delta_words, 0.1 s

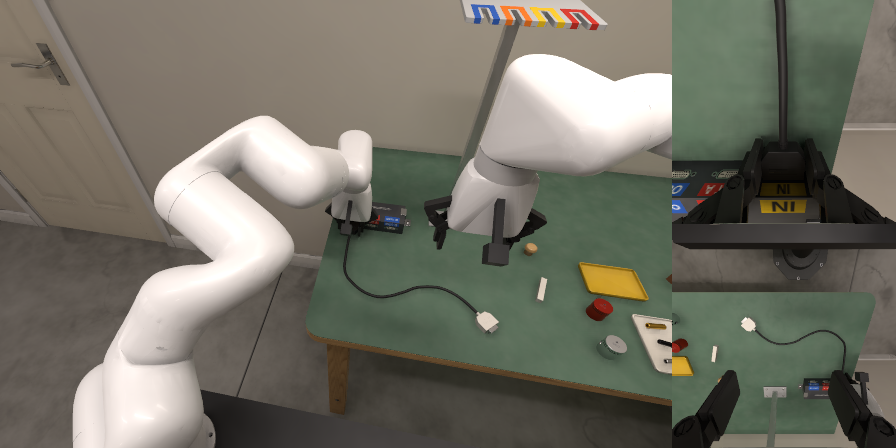R 218 419 357, 0 100 0, -98 0 18, 89. L 41 680 641, 0 100 0, -98 0 18, 43. Camera 1507, 0 72 69, 100 0 0

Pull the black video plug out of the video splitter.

R right 0 L down 1 close 14
